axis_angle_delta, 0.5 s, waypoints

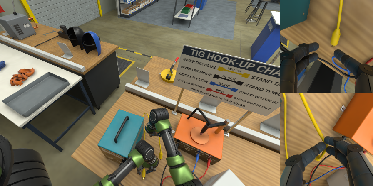R 490 -45 180, 15 -36 -92, 36 -85 39, 0, tips 0 -10 146, 12 4 147, -12 6 147. L 284 20 84, -25 26 -93, 11 -95 -30, 29, tips 0 24 145, 12 -23 147, -12 -23 147. Base. Camera 112 14 978, 66 11 -74, 17 -99 0

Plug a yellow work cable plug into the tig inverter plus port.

right position: 3.1 -2.7 0.0; rotation: 0.05 -0.13 -0.99 2.0; thumb: 0.0 3.6 -2.5; index: 0.0 -2.7 -1.7; middle: 0.0 -3.0 -1.8
left position: 3.3 -1.9 0.0; rotation: 0.05 -0.02 -1.00 1.9; thumb: 0.0 0.0 0.1; index: 0.0 0.0 0.0; middle: 0.0 0.0 0.0
base: -2.8 0.7 1.7
